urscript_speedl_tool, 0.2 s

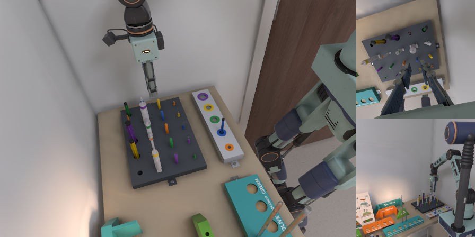R -106 455 532, 1 100 0, -27 1 96, 28. Base. Camera 608, -5 75 66, 100 6 0

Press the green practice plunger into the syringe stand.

speedl(in_tool([0.199, 0.122, 0.039, 0.00, 0.00, 0.00]), a=5)
rq_move(204)
set_base([0.000, 0.000, 0.00])
